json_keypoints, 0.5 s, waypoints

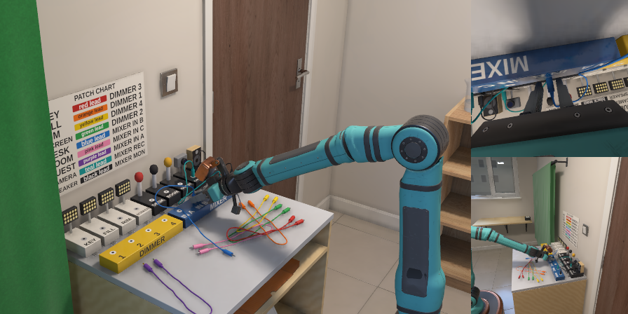R 733 339 55, 72 46 -52, -54 84 0, 26. Camera -711 1126 949, 76 -50 -41, -54 -84 2
{"arm": {"points": [647.5, 283.0, 117.9, 746.0, 319.0, 54.9, 720.9, 358.0, 55.1]}}

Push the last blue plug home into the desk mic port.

{"arm": {"points": [634.7, 275.8, 139.4, 732.3, 311.2, 74.9, 707.3, 350.2, 75.0]}}
